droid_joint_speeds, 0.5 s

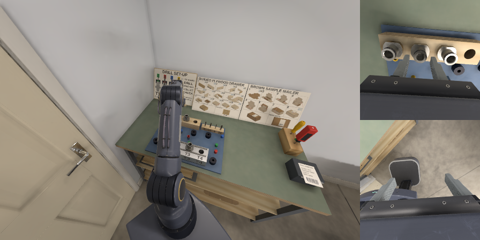R joints 9 4 14 94 -21 85 8, 391 -278 1197, 0 0 -100, 0 -100 0, 110. L joints 39 43 -18 52 0 70 -16, 426 651 981, 0 0 -100, 57 -82 0, 46. Torso joints 581. Base. Head 54 45. Camera 21 66 1597, 42 57 -71, 80 -59 0

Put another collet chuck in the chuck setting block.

[0.00, 0.00, 0.00, 0.00, 0.00, 0.00, 0.00, 0.00, 0.03, 0.08, 0.01, 0.05, 0.01, -0.14, 0.00, 0.93, 0.000, 0.000, 0.000, 0.000, 0.00, 0.00]
